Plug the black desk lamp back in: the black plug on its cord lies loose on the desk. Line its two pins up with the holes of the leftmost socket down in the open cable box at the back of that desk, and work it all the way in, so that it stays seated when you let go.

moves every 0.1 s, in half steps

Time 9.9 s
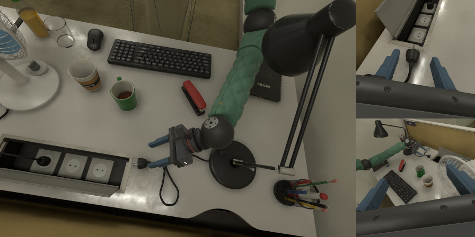C567 R382522392568538437431504428110e327595509 L491634270418553479494528596055e591610396

hold
hold
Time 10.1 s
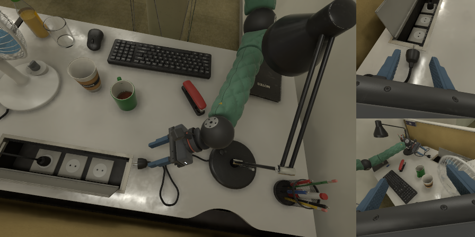C567 R382522392568538437431504428110e327595509 L491634270418553479494528596055e591610396

hold
L501496502
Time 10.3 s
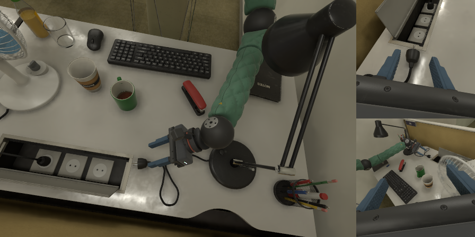C567 R382522392568538437431504428110e327595509 L491634270418553479494528596055e591610396

hold
L503494503
